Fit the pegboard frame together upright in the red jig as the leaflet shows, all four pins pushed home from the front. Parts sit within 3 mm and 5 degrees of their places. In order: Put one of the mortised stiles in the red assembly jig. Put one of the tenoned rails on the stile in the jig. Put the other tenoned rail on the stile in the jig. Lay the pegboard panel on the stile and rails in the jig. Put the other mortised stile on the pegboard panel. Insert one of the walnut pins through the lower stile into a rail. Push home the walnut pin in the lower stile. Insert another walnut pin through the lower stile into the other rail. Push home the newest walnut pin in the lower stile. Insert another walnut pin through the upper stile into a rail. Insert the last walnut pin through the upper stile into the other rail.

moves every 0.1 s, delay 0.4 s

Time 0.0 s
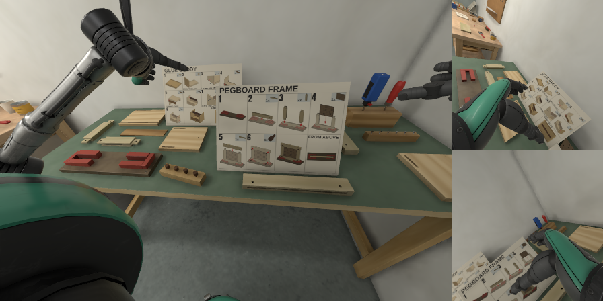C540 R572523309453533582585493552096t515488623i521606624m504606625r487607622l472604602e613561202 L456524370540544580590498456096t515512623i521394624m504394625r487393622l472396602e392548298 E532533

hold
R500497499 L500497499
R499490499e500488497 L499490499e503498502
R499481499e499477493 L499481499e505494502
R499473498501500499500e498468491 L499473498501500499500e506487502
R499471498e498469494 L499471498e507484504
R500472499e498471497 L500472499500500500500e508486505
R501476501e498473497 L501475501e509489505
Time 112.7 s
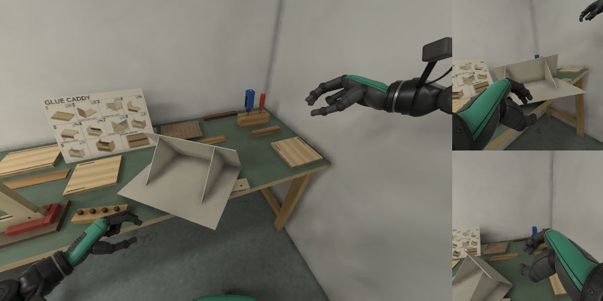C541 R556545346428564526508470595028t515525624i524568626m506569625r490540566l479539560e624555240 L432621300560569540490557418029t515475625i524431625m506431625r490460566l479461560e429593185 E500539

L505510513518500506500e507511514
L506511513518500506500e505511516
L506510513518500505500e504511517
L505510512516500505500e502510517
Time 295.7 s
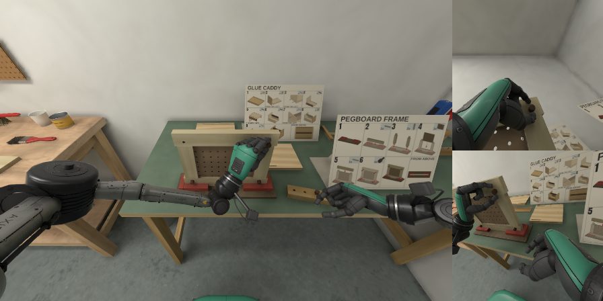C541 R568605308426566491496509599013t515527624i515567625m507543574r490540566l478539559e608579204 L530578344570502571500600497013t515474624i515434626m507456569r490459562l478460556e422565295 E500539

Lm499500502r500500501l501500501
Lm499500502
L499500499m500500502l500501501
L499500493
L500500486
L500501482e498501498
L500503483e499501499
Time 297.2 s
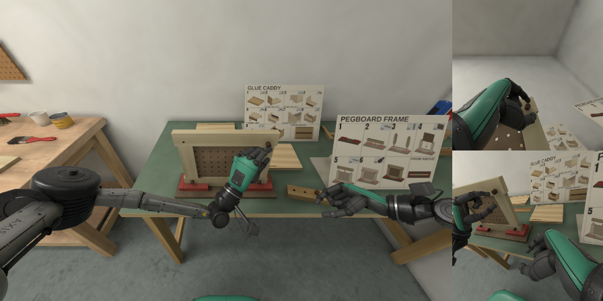C541 R568605308426566491496509599013t515527624i515567625m507543574r490540566l478539559e608579204 L530583338570502571500600497013t515473624i515433626m507457574r490460566l478461560e423568293 E500539

L500499505
L500500502
hold
hold
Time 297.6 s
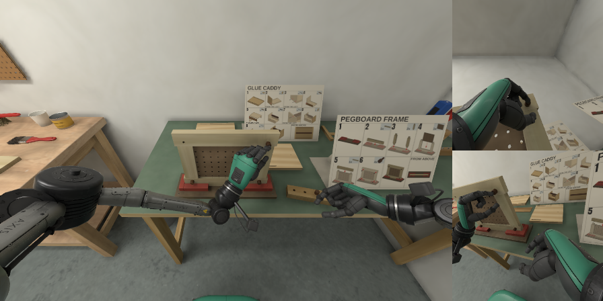C541 R568605308426566491496509599013t515527624i515567625m507543574r490540566l478539559e608579204 L530583341570502571500600497013t515473624i515433626m507457574r490460566l478461560e423568294 E500539

R500493501t500499500 L500500497
R501487502500501500500 L499500492
R502484502500502500500 L498499481499499500500
R502484502 L497499473498497499500e494504496
R501484502500502499500 L493498477495492498500
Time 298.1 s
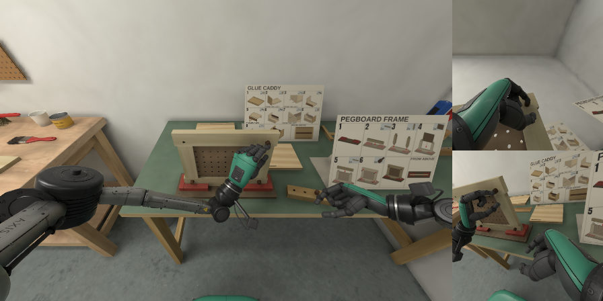C541 R568605308426566491496509599013t515527624i515567625m507543574r490540566l478539559e608579204 L530583342570502571500600497013t515473624i515433626m507457574r490460566l478461560e423568294 E500539

R502484502 L488498486492487496500
R503484503500502499500 L485497493489485496500
R503484504500502500500 L485497494488485496500
R503485505500504500500 L485496495488485496500
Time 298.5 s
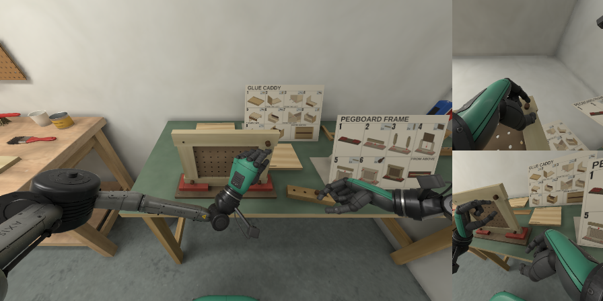C541 R569599309426566492498509600014t515526624i515567625m507543574r490540566l478539559e610577205 L529583334568503573501600495013t515473624i515433626m507457574r490460566l478461560e421569292 E500539

R504487505500504499500 L484497495487485497500
R505489506500505499500 L484497495486486498500
R506492507499505499500 L484497495486487498500e500507495
R506495508500506499500 L484496495485487498500e501506496
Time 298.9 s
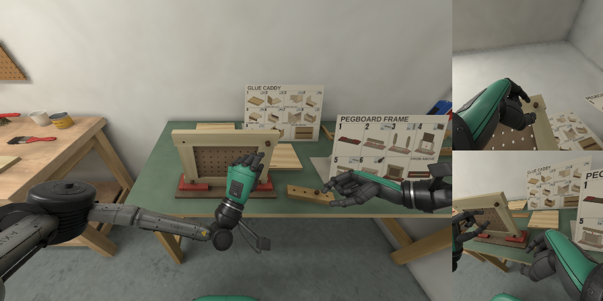C541 R570593310426567494501509600014t515526624i515567625m507543574r490540566l478539559e611576206 L523583331552513584508598480013t515473624i515433626m507457574r490460566l478461560e419575288 E500539

R506498508500505499500 L484496496484487498500e502506496
R506501507500505499500 L483497496484488498500
R506502506500505498500 L483497496484490498500
R506504507500506498500 L482497496483491498500
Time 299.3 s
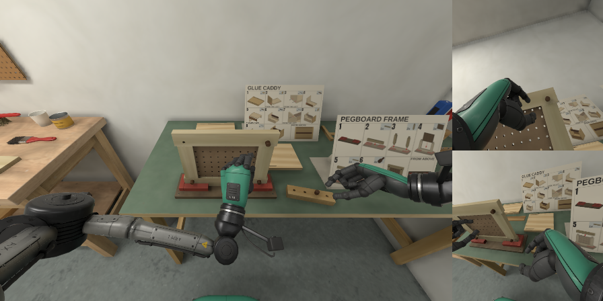C541 R572589313427568499508510599014t515526624i515567625m507543574r490540566l478539559e612575207 L515582330536528589517592464013t515473624i515433626m507457574r490460566l478461560e418578285 E500539

R505505507500506499500 L482496496482491499500
R506507507500506499500 L482497496481492499500e499510491
R506508507500505499500 L481498497481493498500e499512489
R506509507500505499500 L480499497481494498500
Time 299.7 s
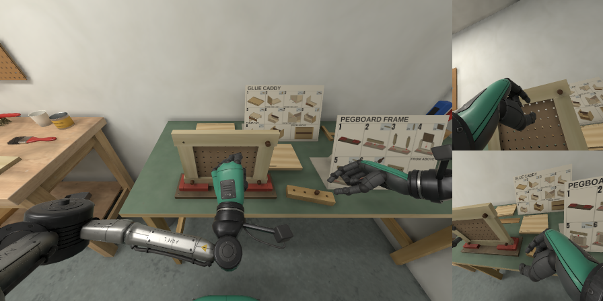C541 R575589316428570505516509598014t515526624i515567625m507543574r490540566l478539559e613575207 L508582328524548584526580447013t515473624i515433626m507457574r490460566l478461560e418581283 E500539

R505510507501506499500 L479499497482495498500
R505511507501506499500 L479499497481496497500
R505512506500506499500 L478499497481497496500
R506512507500505499500 L478500497481499496500
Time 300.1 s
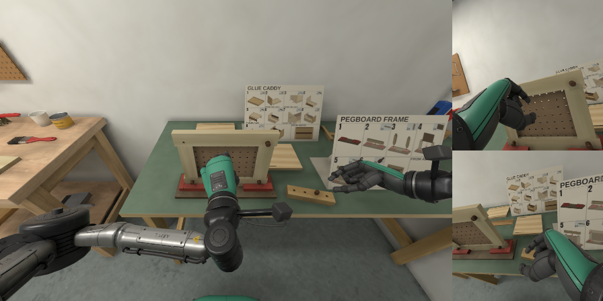C541 R577592319430571510523509597014t515526624i515567625m507543574r490540566l478539559e613575208 L500582326517569571535563431013t515473624i515433626m507457574r490460566l478461560e417585279 E500539

R505512507501505499500 L477501497481500496500e485498491
R505513507501505499500 L475502497481501495500e480494491
R505513506501505499500 L474503497481501494500e476492489
R505513506501505499500 L473505497482502493500e474495483
